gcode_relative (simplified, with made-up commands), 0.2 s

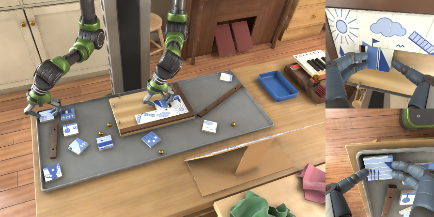R 364 -495 773, 0 0 -100, -4 100 0, 45, tips 0 -31 129, 12 32 131, -12 32 131. L 468 -8 793, 0 16 -99, -1 -99 -16, 49, tips 0 34 131, 12 -32 133, -12 -32 133. Base. Camera 1275 -333 1704, -63 26 -73, 35 94 4

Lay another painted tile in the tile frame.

T1 G91 G1 X-0.2 Y0.0 Z1.5 A0.0 B0.0 C0.0 S30.1
T1 M100 (index) 0.0 -1.5 -0.5
T1 M100 (middle) 0.0 -1.5 -0.5
T2 G91 G1 X0.3 Y8.6 Z-0.4 A0.1 B-0.1 C0.1 S48.7
